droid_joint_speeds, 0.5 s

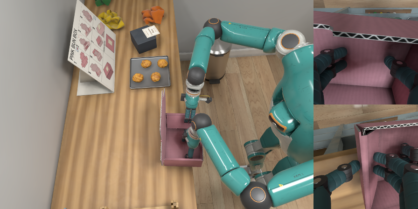R joints 82 59 -58 111 82 -82 -10, 481 -126 58, 13 19 -97, 19 96 21, 18, tips 0 -17 143, 12 19 146, -12 19 146. L joints 92 35 -70 92 72 -85 -23, 514 5 21, 18 -5 -98, 16 99 -2, 58, tips 0 38 145, 12 -37 146, -12 -38 147. Torso joints 447. Base. Camera 653 468 1115, -3 -54 -84, -99 15 -5

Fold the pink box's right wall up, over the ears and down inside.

[0.14, -0.20, -0.16, -0.14, -0.08, -0.25, 0.08, 0.83, 0.000, -0.003, 0.000, 0.000, 0.004, -0.001, 0.000, 0.004, -0.002, 0.00, 0.00, 0.00, 0.00, 0.00, 0.00, 0.00, 0.40, 0.000, 0.000, 0.000, 0.000, -0.002, 0.000, 0.000, 0.000, 0.000, -0.001, 0.000, 0.000, 0.000]
